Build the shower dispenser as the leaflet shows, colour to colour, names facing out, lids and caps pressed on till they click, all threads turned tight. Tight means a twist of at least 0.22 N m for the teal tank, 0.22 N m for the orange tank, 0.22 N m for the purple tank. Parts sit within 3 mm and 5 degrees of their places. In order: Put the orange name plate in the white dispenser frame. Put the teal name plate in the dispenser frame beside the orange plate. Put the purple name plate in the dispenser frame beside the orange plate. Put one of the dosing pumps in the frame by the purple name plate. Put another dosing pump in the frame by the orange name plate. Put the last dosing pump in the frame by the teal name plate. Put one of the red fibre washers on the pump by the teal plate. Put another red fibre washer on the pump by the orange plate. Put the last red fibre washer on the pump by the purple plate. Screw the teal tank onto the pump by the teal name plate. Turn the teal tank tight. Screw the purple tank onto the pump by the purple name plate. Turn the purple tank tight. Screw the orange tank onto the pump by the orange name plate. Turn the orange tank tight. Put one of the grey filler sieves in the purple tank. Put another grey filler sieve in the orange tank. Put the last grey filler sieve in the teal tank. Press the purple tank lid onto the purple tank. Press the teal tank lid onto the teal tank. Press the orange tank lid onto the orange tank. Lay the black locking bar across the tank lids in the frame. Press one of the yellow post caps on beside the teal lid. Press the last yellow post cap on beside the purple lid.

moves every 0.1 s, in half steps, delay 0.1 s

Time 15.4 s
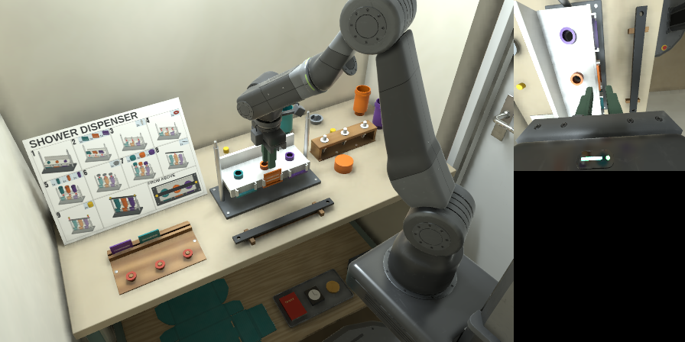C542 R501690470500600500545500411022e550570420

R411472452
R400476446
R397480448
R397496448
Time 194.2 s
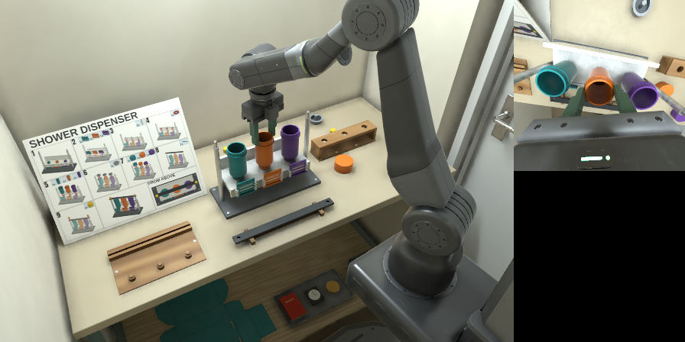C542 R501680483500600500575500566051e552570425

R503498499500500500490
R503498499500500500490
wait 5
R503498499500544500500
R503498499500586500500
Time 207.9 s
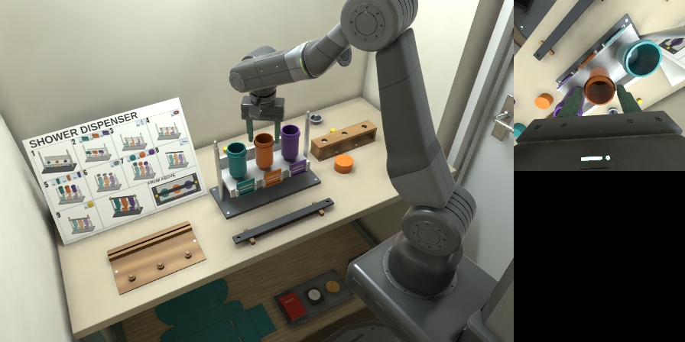C542 R501682483500600500401500515062e551571425

R503500499500502500460
hold
hold
R503498499499500502490
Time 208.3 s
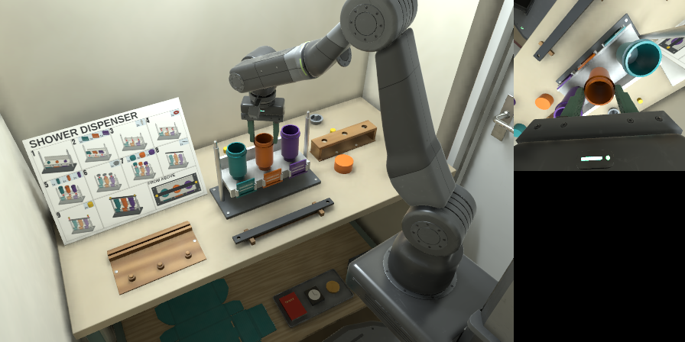C542 R501682483500600500401500516051e551571425

R503498499499506502490
R503498499500544500490
R503498499500584500500
R503498499500602500500
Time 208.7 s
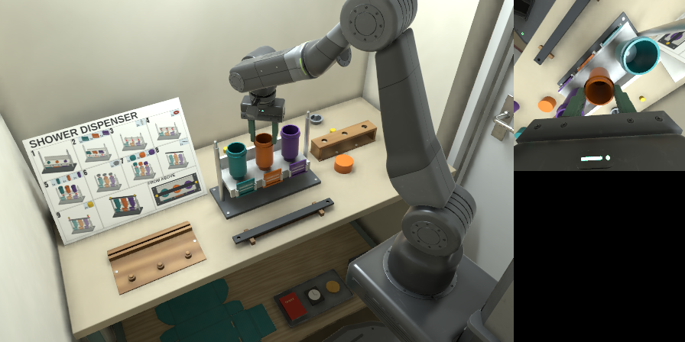C542 R501682483500600500404500529050e551571426

R503498499500604500500
R503498499500606500500
R503498499500602500500
R503498499500582500500
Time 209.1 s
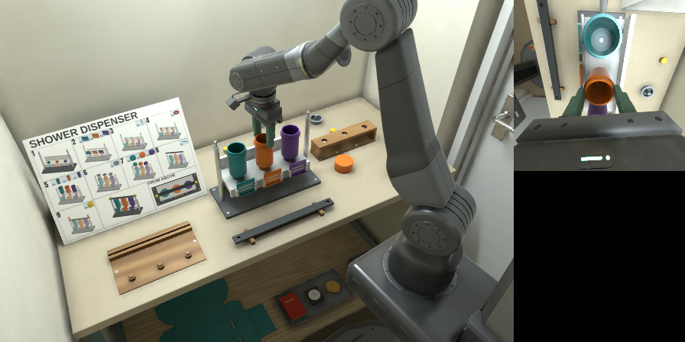C542 R501682483500600500452500588050e551571426

R503498499500558500500
R503498499500542500500
R503498499500534500500
R503498499500520500500
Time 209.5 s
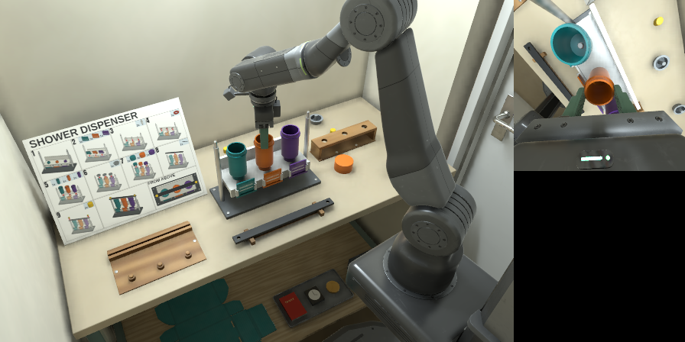C542 R501682483500600500498500600050e551571426

hold
hold
R503498499500516500500
R503498499500526500500
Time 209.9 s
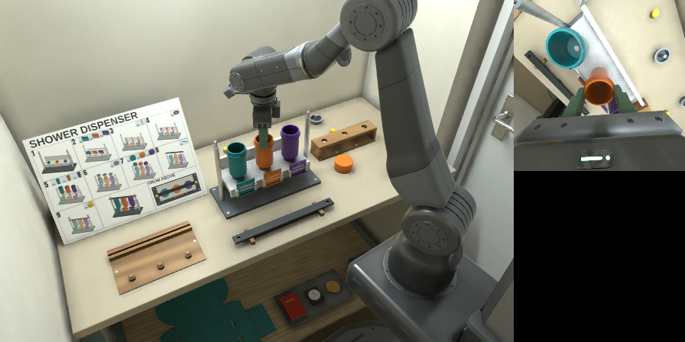C542 R501682483500600500506500600050e551571426

R503498499500520500500
hold
hold
R503498499500506500514
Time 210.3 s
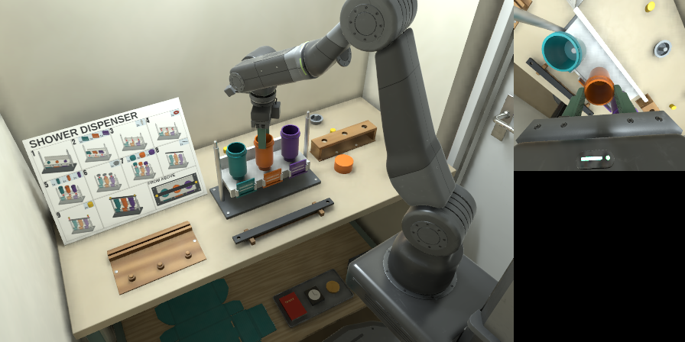C542 R501682483500600500516500599050e551571426

hold
hold
hold
hold
hold
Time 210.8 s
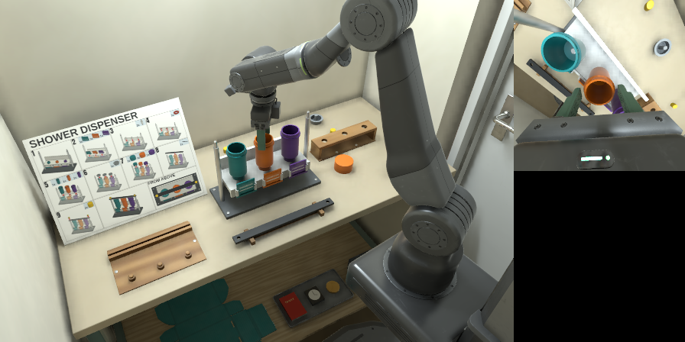C542 R501682483500600500518500598064e551571426

R503478499
R502458501500500500462
R501450511502498501500
R499458527500494500500
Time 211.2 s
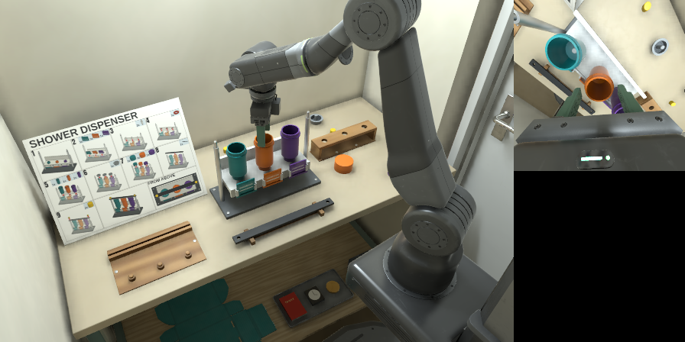C542 R501678483500600500518500598064e553570424

R499478551500490500500
R498504573500488500500
R497530588500484500500
R497546594500482500500
